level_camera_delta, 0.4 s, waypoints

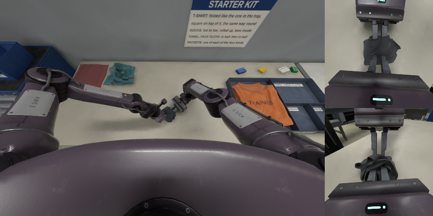R 45 693 313, -76 41 -50, -58 -7 81, 11. L 12 679 291, 43 87 25, 50 0 -87, 13. Base. Head 0 63. Camera 713, 0 89 45, 100 0 0

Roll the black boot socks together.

R509500505501501500499 L500504500499500501501 B500500500 E500500
